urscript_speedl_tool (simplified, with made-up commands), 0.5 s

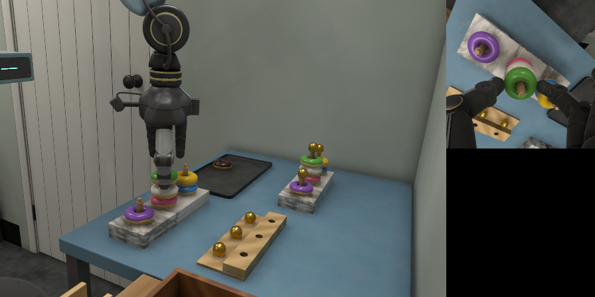R -106 259 698, -1 100 4, -11 -4 99, 47, tips 0 -36 176, 30 108 169, 0 34 178, -30 108 170. Camera 367, 1 28 96, 100 -5 0

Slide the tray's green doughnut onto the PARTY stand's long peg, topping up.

speedl(in_tool([0.000, 0.000, 0.011, 0.00, 0.00, 0.00]), a=5)
rq_move(163)
set_thumb([0.000, -0.012, 0.000])
set_index([0.000, 0.000, 0.000])
set_middle([0.000, 0.011, 0.001])
set_ring([0.000, 0.000, 0.000])
